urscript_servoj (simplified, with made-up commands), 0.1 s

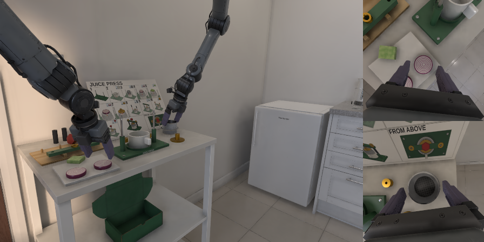R joints 46 46 -124 93 7 -40 -79, 330 -257 65, 42 6 -91, 13 -99 0, 94. L joints 2 55 -82 100 4 -24 -150, 173 204 62, 24 -35 -90, -82 -57 0, 67. Torso joints 749. Base. Camera -475 495 334, 68 -70 -24, -72 -70 1
right: servoj([0.8052, 0.8035, -2.1575, 1.6197, 0.1159, -0.6977, -1.3742])
right: rq_move(0)
left: servoj([0.0425, 0.9626, -1.4256, 1.7446, 0.0696, -0.4104, -2.6262])
left: rq_move(73)
set_torso([0.749])
set_base([0.000, 0.000, 0.0000])

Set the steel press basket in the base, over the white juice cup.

right: servoj([0.7890, 0.7734, -2.1469, 1.5621, 0.1089, -0.6723, -1.3615])
set_base([0.000, 0.000, 0.0002])
